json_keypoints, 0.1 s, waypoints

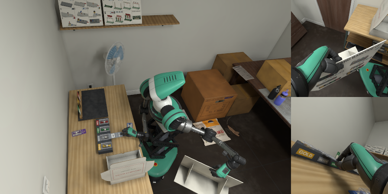R 413 -28 63, 72 -51 -47, 35 -32 88, 0, tips 15 37 125, 17 48 124, 6 44 68, -10 41 60, -21 40 55. L -16 625 228, 4 -56 -83, -83 -47 28, 0, tips 16 -39 124, 22 -51 126, 4 -52 125, -12 -49 122, -27 -48 109. Base. Camera 771 893 1553, -37 -60 -71, -88 46 7
{"right": {"points": [327.4, 34.0, 119.2, 409.8, -24.5, 53.8, 416.7, -31.0, 71.4], "thumb": [15.1, 37.4, 124.9], "index": [17.2, 47.6, 124.3], "middle": [6.4, 44.1, 68.5], "ring": [-9.7, 41.1, 60.4], "little": [-21.3, 40.4, 54.7]}, "left": {"points": [-20.2, 691.3, 327.3, -24.3, 619.9, 230.4, -7.6, 629.4, 224.8], "thumb": [15.5, -38.9, 124.4], "index": [21.9, -51.4, 125.6], "middle": [4.0, -51.9, 125.1], "ring": [-11.7, -49.4, 121.7], "little": [-27.0, -48.1, 108.7]}, "base": [0.0, 0.0, 0.000]}

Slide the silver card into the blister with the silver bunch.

{"right": {"points": [329.3, 33.5, 119.3, 411.5, -24.8, 53.5, 418.5, -31.3, 71.1], "thumb": [15.1, 43.1, 122.5], "index": [17.0, 47.1, 123.9], "middle": [6.3, 44.1, 69.1], "ring": [-9.8, 40.4, 60.9], "little": [-21.0, 40.4, 54.6]}, "left": {"points": [-19.6, 690.9, 327.9, -23.9, 619.4, 231.1, -7.3, 628.9, 225.4], "thumb": [19.3, -66.9, 111.4], "index": [18.7, -31.2, 115.6], "middle": [4.2, -50.7, 124.8], "ring": [-11.0, -44.6, 119.4], "little": [-27.0, -47.6, 108.7]}, "base": [-0.1, 0.2, 0.000]}
